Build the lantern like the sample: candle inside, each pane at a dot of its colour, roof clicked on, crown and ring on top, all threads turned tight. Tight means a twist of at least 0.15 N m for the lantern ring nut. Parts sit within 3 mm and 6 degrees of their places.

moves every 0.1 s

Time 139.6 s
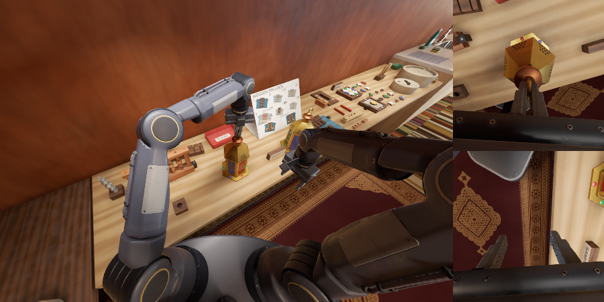C550 R562640325500600500446500584068e565534263 L511624375500600500600500500005e458565318 E500550

L501506497500537500500
L501506498500514500500
hold
hold
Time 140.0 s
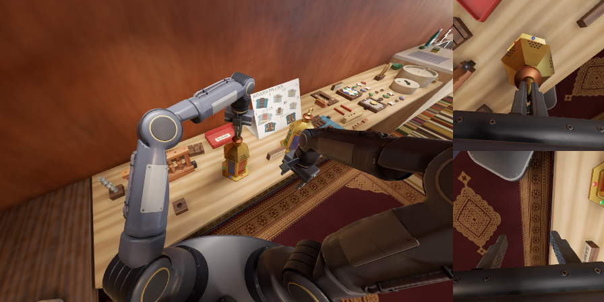C550 R562640325500600500446500584068e565534263 L511624375500600500595500469005e457566319 E500550

L501506497500512500500
L501506497500520500500
L501506498500516500500
hold
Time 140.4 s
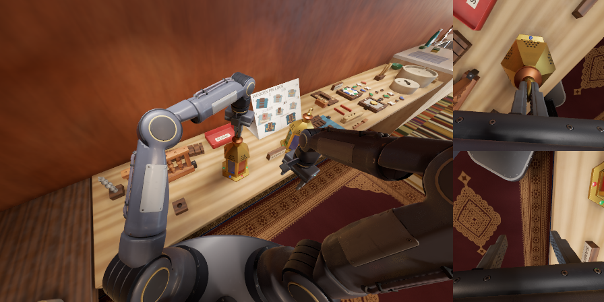C550 R562640325500600500446500584068e565534263 L511624375500600500589500453005e456566319 E500550

hold
hold
L500504498
L500502498500502500531
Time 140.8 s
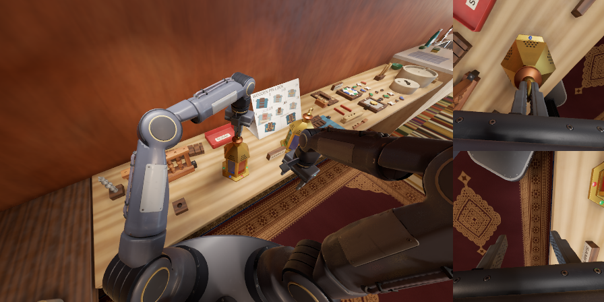C550 R562640325500600500446500584068e565534263 L511624375500600500588500453005e456566319 E500550

hold
L500501498
hold
hold
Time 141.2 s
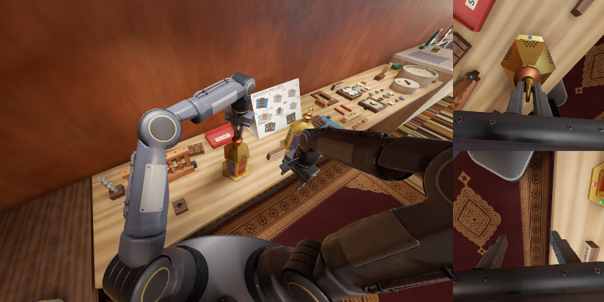C550 R562640325500600500446500584068e565534263 L511624374500600500588500452021e456566319 E500550

L500501499
hold
hold
hold
hold
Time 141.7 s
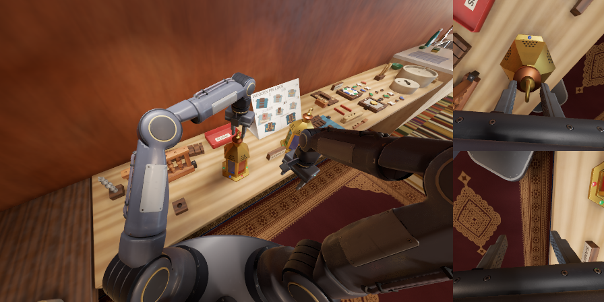C550 R562640325500600500446500584068e565534263 L512624374500600500587500451036e456566319 E500550

L499487499
L498472497500500500503
L492460490
L483460480500500500511
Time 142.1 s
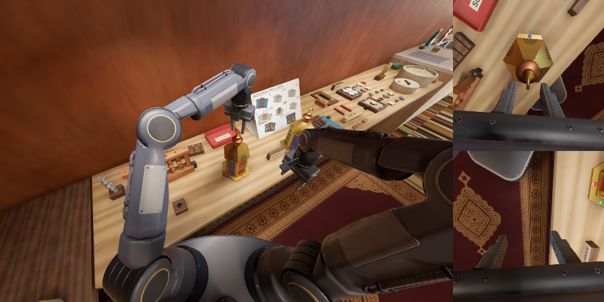C550 R562640325500600500446500584068e565534263 L510614373500600500587500451039e456563317 E500550

L471471468
L461486458500500500508
L457496453
L458498454500500500505
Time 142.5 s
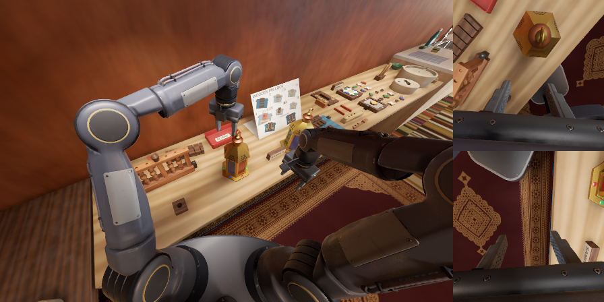C550 R562640325500600500446500584068e565534263 L496606358500600500587500451055e439550304 E500550

L464500460
L471500468
L484500481
hold
